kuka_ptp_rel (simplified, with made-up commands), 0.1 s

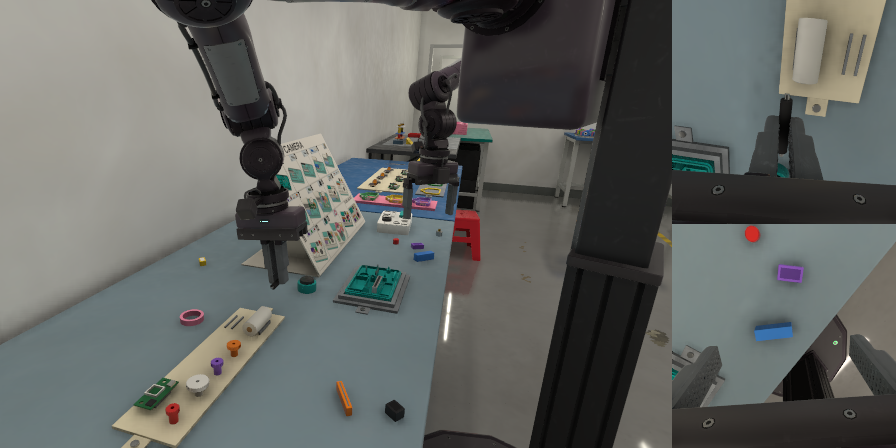R joints 83 50 -115 132 -69 -24 19, 279 -173 116, 0 0 -100, -51 -86 0, 110. L joints 84 60 -118 111 -62 -8 68, 355 266 78, -11 -4 -99, 93 34 -12, 8. Torso joints 778. Base. Camera -124 741 391, 57 -76 -31, -80 -61 3

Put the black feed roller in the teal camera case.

R: PTP_REL {A1 0.00, A2 0.03, A3 -0.01, A4 -0.01, A5 0.02, A6 0.00, A7 -0.05}
L: PTP_REL {A1 -1.10, A2 -3.12, A3 1.04, A4 0.34, A5 -1.08, A6 1.14, A7 3.61}
L: GRIP(0.0)
